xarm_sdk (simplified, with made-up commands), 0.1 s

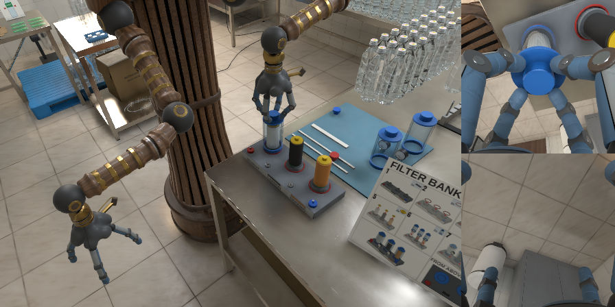R 625 -553 -7, 0 0 -100, 99 -17 0, 195, tips 0 -110 179, 109 0 179, 0 109 179, -109 0 179. L 515 170 221, 0 1 -100, 80 60 0, 49, tips 0 35 178, 35 0 179, 1 -34 179, -35 0 179. Base. Camera 1322 -325 924, -68 26 -69, 43 90 -8
right.set_servo_cartesian([624.9, -553.4, -6.7, 179.8, -0.1, 80.1])
right.set_gripper_position(850)
right.move_thumb(0.0, -109.6, 178.9)
right.move_index(109.4, 0.0, 179.0)
right.move_middle(0.0, 109.4, 179.0)
right.move_ring(-109.4, 0.0, 179.0)
left.set_servo_cartesian([515.1, 170.4, 220.9, 179.8, -0.2, 126.6])
left.set_gripper_position(215)
left.move_thumb(0.0, 34.7, 178.3)
left.move_index(35.1, 0.0, 179.5)
left.move_middle(0.6, -34.4, 179.1)
left.move_ring(-35.1, 0.0, 179.5)
base.move(0.0, 0.0, 0.0)

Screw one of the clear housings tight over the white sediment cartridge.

right.set_servo_cartesian([624.9, -553.4, -6.9, 179.8, -0.1, 80.1])
left.set_servo_cartesian([515.1, 170.2, 221.1, 179.9, -0.2, 149.8])
left.set_gripper_position(214)
left.move_index(35.8, 0.3, 179.6)
left.move_middle(0.5, -34.5, 179.1)
left.move_ring(-35.2, 0.0, 179.5)
